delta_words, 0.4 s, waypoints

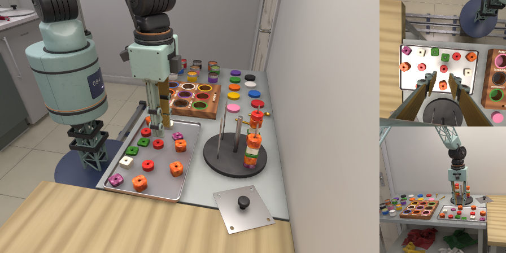R -77 411 571, 1 100 0, 26 0 97, 42. Camera 1365, 1 59 81, 100 -1 0

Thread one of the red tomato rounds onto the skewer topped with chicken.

R left 16 down 28 away 5 tipleft 1
